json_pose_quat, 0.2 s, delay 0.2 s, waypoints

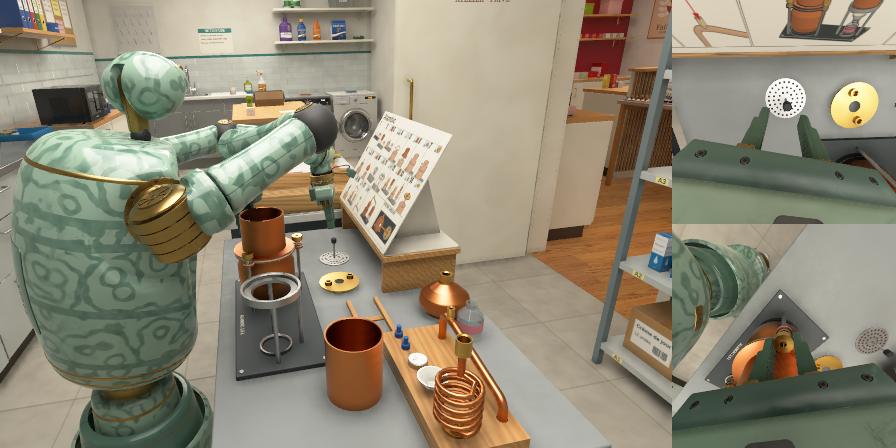R 336 73 172, 0 0 -100, 82 57 0, 26. L 608 97 121, 12 -8 -99, -57 -82 0, 40. Base. Camera -22 -925 582, 50 79 -36, 84 -54 -3
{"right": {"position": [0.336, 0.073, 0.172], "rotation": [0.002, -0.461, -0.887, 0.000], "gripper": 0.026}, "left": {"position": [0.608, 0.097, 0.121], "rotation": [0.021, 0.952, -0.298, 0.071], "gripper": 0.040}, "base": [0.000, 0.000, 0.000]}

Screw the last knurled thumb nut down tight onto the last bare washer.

{"right": {"position": [0.337, 0.074, 0.172], "rotation": [0.002, -0.829, -0.559, 0.000], "gripper": 0.012}, "left": {"position": [0.608, 0.098, 0.121], "rotation": [0.021, 0.952, -0.298, 0.070]}, "base": [0.000, 0.000, 0.001]}
